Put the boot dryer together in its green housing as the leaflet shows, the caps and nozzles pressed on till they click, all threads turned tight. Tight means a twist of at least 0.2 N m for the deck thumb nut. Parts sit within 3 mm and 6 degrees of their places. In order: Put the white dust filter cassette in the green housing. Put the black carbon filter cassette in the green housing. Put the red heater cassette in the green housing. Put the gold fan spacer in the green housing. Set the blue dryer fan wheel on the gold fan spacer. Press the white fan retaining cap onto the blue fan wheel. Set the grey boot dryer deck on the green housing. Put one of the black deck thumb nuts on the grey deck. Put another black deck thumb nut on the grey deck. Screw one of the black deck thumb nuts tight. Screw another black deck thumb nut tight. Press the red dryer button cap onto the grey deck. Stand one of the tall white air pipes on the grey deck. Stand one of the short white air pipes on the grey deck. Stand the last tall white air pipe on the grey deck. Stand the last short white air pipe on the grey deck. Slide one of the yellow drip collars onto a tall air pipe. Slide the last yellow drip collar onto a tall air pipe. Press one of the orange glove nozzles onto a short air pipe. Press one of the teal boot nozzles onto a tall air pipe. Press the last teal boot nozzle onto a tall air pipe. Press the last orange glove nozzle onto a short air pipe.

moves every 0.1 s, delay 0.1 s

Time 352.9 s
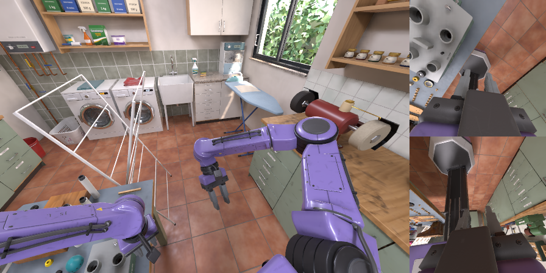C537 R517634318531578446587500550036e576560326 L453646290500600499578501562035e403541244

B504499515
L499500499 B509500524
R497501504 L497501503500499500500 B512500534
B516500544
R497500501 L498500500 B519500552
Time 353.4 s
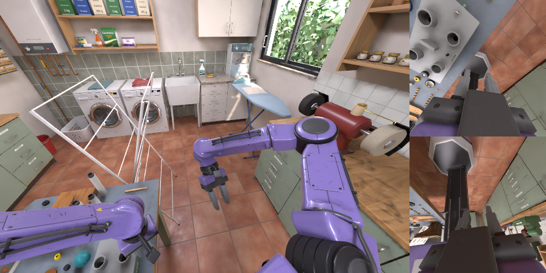C536 R516633319531579447586500550036e573560330 L452646290500600500578500563035e401541244

B522501560
L499500498 B525501567
B527501573
B529502578
L499500500 B530502584
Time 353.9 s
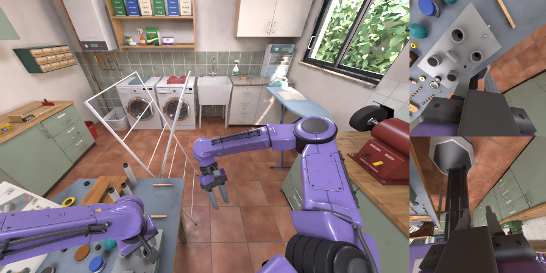C536 R516633319531579447586500550036e575560329 L452646290500600500578500563035e402541246

B531502587
B532503588
R499499499 B532503590
R499500500 B532503588
B532503586
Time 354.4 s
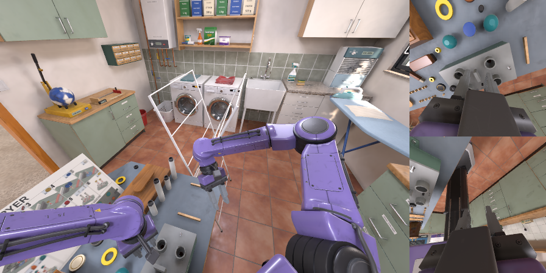C536 R516633319531579447586500550036e575560329 L452646290500600500578500563035e402540245

B532503583
B530503580
B528502574
L500500499 B526502568
B523502562
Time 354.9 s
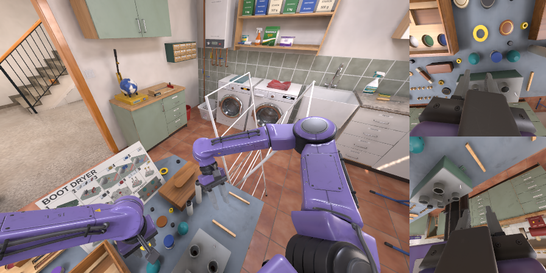C536 R516633319531579447586500550036e572560331 L452646290500600500578500563035e401540244

B521502556
B518502546
R501499499 B515501537
B511501528
L502499500 B508501520
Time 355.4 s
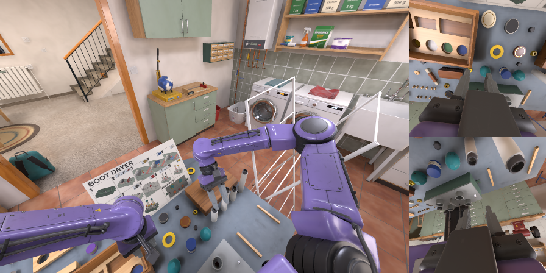C536 R516633319531579447586500550036e574560329 L452646290500600500578500563035e402540245

R502500499 B504501511
R502500499
hold
hold
hold
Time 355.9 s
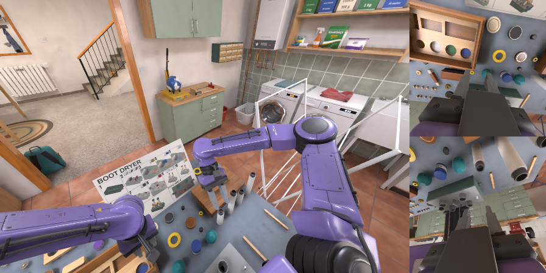C536 R517633319531579447586500550036e575560328 L452646290500600500578500563035e402540246

hold
R499505512 B500500500
R500510524
R500518541
R499523553500499500500e479514510
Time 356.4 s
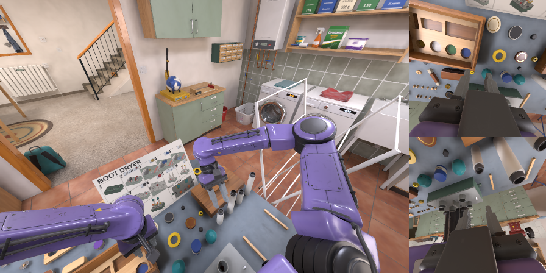C536 R516635324531579447586500550036e573561330 L452646291500600500578500563035e402540246

R499525558500496500500
R500524557500490500500
R502521548501478500500
R504517541501468500500e469515508
R504514535501460501500e475515506
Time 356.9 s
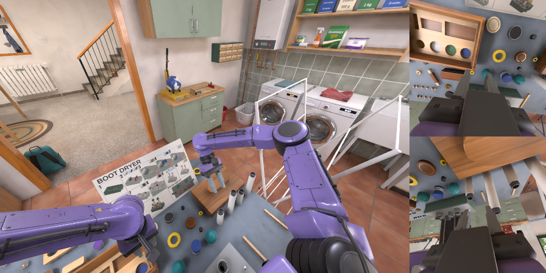C536 R517644344536578449581500558036e563566333 L452646290500600500578500563035e402540245

R503512534501457501500e482515504
R503512534501456500500e487516503
R502512535501456500500
R501512535501456500500
R500512536500456500500
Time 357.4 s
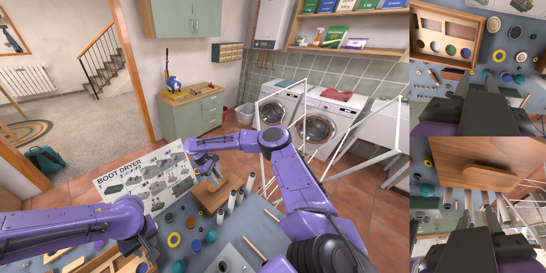C536 R518650360559579482530500596036e555574335 L452646290500600500578500563035e402540245

R499512535500455500500
R499512535500455500500e514520500
R498512535501455500500e520521499 Le500501500
R497512535501456500500e523521497
R497512535501456501500
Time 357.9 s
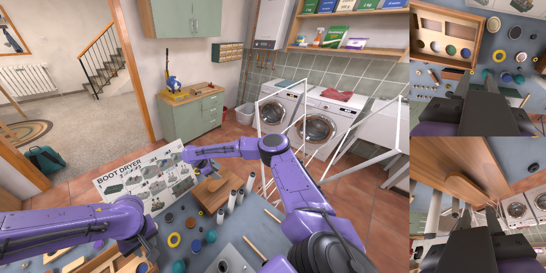C536 R518655374558579519468501595036e559581335 L452645290500600500578500563035e402540245

R496512534501456501500
R495512534501456501500
R493512533501455500500
R493513532501455500500e528509492
R492513531501455500500e531507490
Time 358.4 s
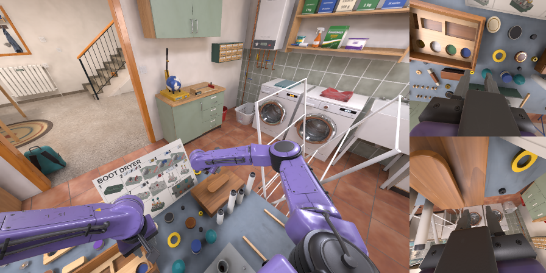C536 R517660387539579547423500563036e568585334 L452645290500600500578500563035e402540245

R493513532501457501500e528506490
R493514534501460501500e521504492
R495519542500472501500e503507498
R496524551
R497528555
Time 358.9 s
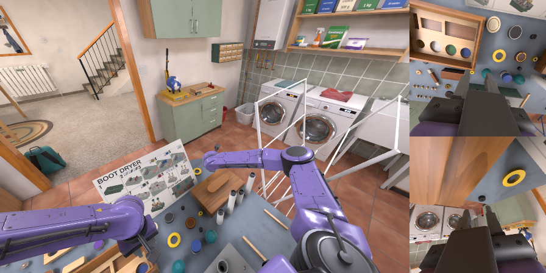C536 R514667401507579561401500512036e576588331 L452646291500600500578500563035e402541246

R497528552501498500500
R498523540
R499518527
R499510514
hold
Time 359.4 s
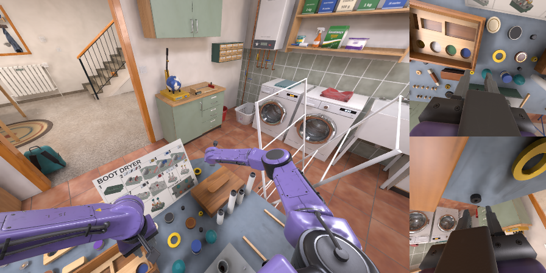C536 R514678421505579561400501507036e561595333 L452646290500600500578500563035e402540245

hold
hold
hold
R500508498
R500514496
R500519496
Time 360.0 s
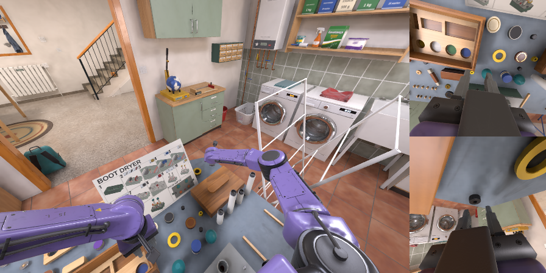C536 R513679422504579561400500506036e560595334 L452646290500600500578500563035e402540246

R499516498
R499511499
Re498506499
hold
R501500500500500500464
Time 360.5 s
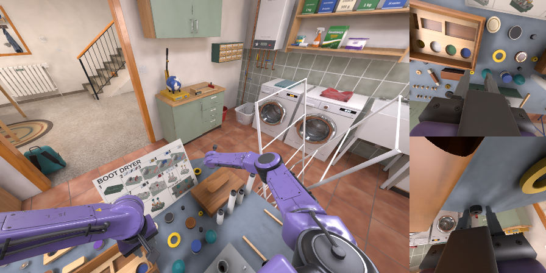C536 R513685421504579561400500506036e558598333 L452646290500600500578500563035e402540245

hold
hold
hold
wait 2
R500488497500505500500
R500476492500512500500
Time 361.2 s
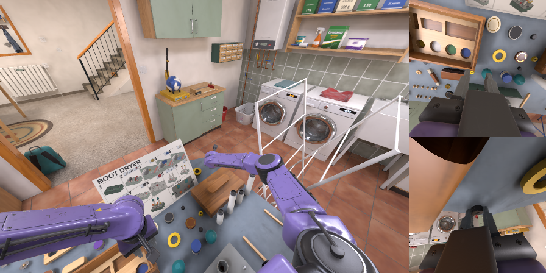C536 R513685421504579561400500506025e559599333 L452646290500600500578500563035e402541246

R500464479500524500500
R499460464500533500500e502483504
R498461450500540500500e499486503
R498465442500543500500
R497470437500544499500
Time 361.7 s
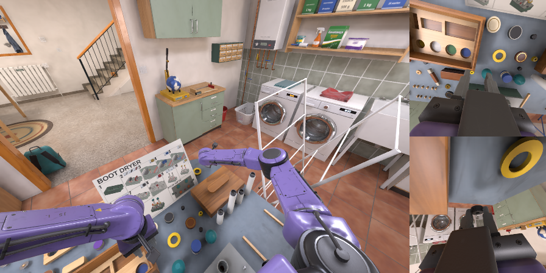C536 R513672411523579557408499538025e561592334 L452646290500600500578500563035e402541246

R495474434499545499500
R494477432499545499500e478489503
R493479430499544499500e477488503
R493480429499544499500e480485502
R493481429499544499500
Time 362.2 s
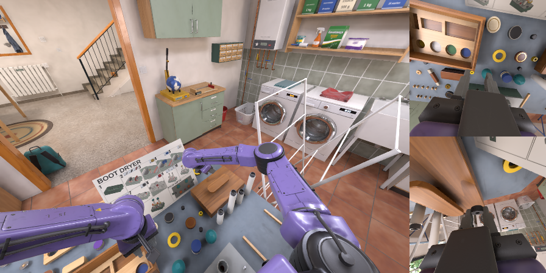C536 R511662384551579532448499585025e555587335 L452646290500600500578500563035e402540246

R492481428499545499500
R491482428499545499500
R490483427499545499500e490473499
R489484428499545499500e494477499
R488485427498545500500e503478498
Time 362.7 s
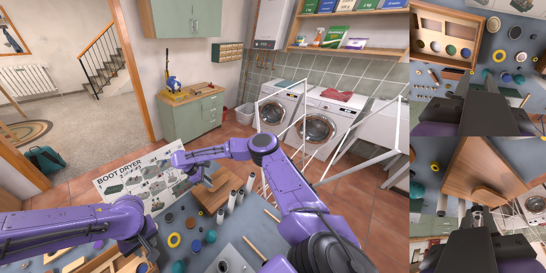C536 R508654355561579496508499600025e548577336 L452646290500600500578500563035e402541246

R487486428498545500500e509480498
R487489431498542500500e512487499
R487492438499539499500e515492499
R490498451499531499500
R493502466499523500500
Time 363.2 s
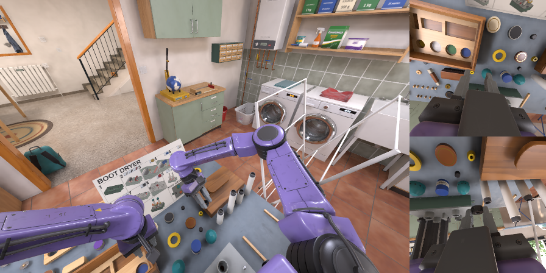C536 R502650327547579462563500578025e551570335 L452646290500600500578500563035e402541246

R495503481
hold
hold
R500500499500501500500
hold
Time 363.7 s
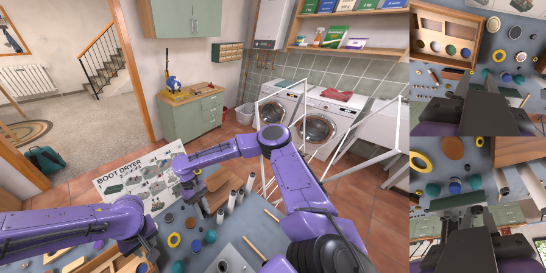C536 R500650318539579453577500564025e554570335 L452646290500600500578500563035e402540245

R500500500
B496500497
B485500487
B469501474
B455502461
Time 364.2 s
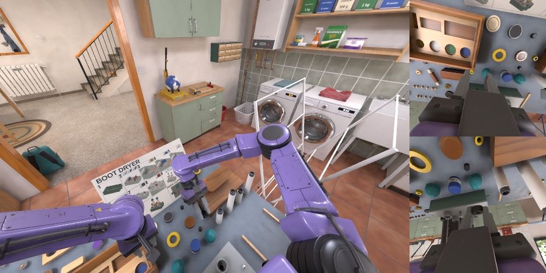C537 R501650317539578452578500563025e558570331 L453646290500600499578500563035e405540243

R506498495 L506497495 B446502455
B442502453
B445502455
B454502461
B468501473
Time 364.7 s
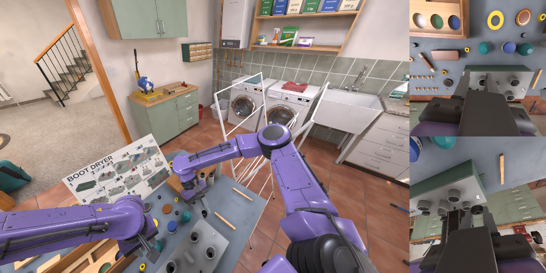C536 R500650318538579453578500563025e553570336 L452645291499600500578500563035e401541247

B484500488
R496501503
R496501503 L496502503
hold
hold
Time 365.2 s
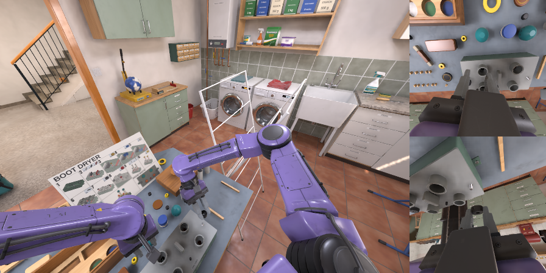C536 R501650317539579452578500563025e555570334 L453646290500600500578500563035e403540245

hold
hold
hold
hold
hold
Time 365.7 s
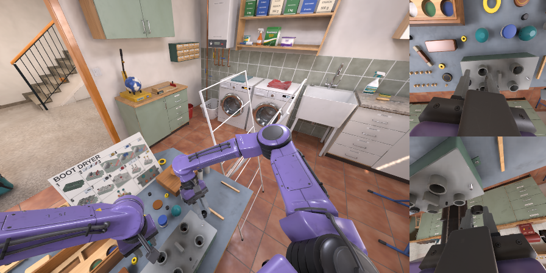C536 R500650318539579452578500563025e554570335 L452646291500600500578500563035e402540246

hold
hold
R500507497500505500500
R498515495500510500500
R497524494500516500500
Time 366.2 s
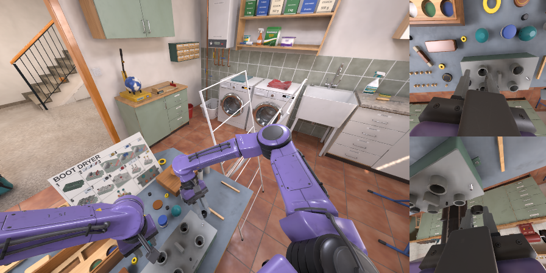C536 R500650318538579452578500562025e554570335 L452646291500600500578500563035e402540246

R497527494500519500500
R498524495500517500500
R499519497500513500500
R499510498e507509500
R499505499e504506500
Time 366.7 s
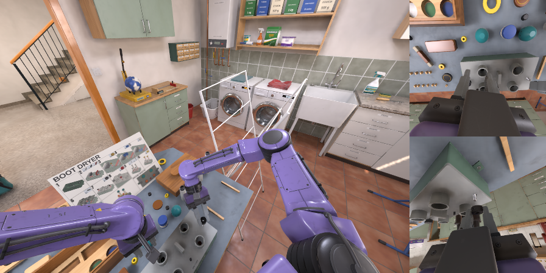C536 R499660315526579444591500542025e557575335 L452646290500600500578500563035e402540246

hold
R500500500500501500500
hold
hold
R500501500
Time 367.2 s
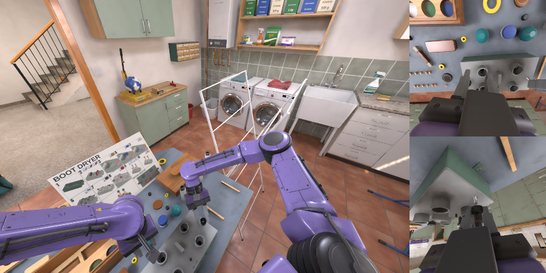C536 R499661315525579444592500540025e558576335 L452646291500600500578500563035e402540246

R500503499
R499505499
R499506499
R500507499
R500507499
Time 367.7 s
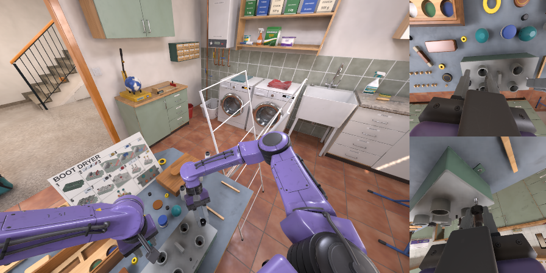C536 R499663315525579444592500540025e557577335 L452645291500600500578500563035e402540246

R500507500
R500506500
R500506500
R500507500
R500506500
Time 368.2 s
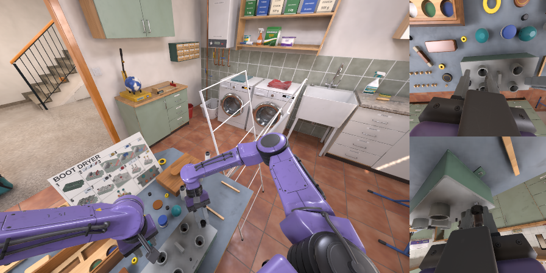C536 R499665315525579444592500540025e556578336 L452646291500600500578500563035e402540246

R500506500
R500505500
hold
R500500500
hold
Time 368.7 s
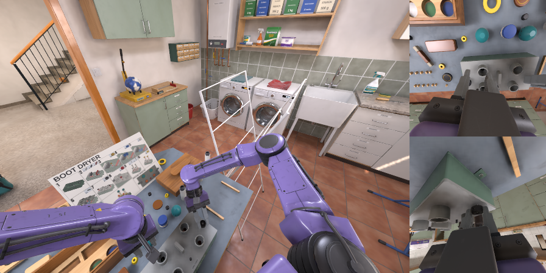C536 R499667315525579444592500540025e555579336 L452646291500600500578500563035e402540246

hold
hold
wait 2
L505506490
L510512479
L517522465e510497507
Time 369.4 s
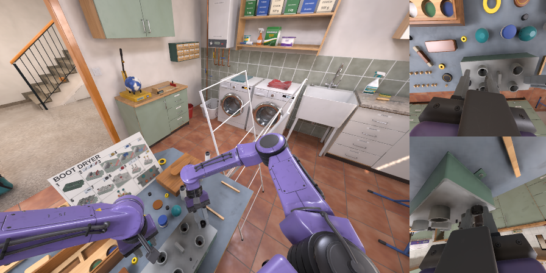C536 R499666315525579444592500540025e556579336 L453646289500600500578500563035e403540246

L521528456e515499512
L522533454e520501517
L520534457e524503520
L515529469e522505519
L510523480e516507516
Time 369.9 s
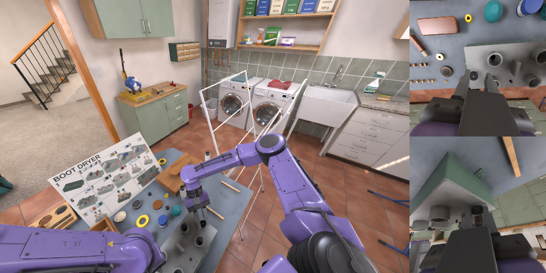C536 R499666315525579444592500540025e556579336 L461659272500600500578500563035e411540253

L504514490
hold
hold
hold
hold
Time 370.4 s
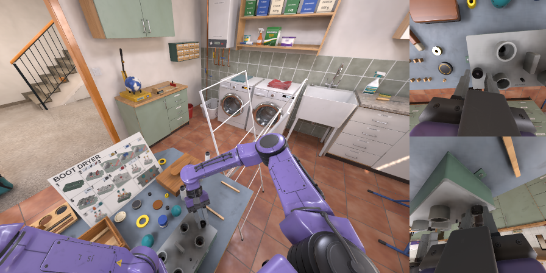C536 R499667315525579444592500540025e556579336 L463663268500600500578500563035e413542255

R500499500500500500511
R500499500501500501500
R500500500504500502500
R500501500508500504500
R500502501514500506500
R499502501518500508500
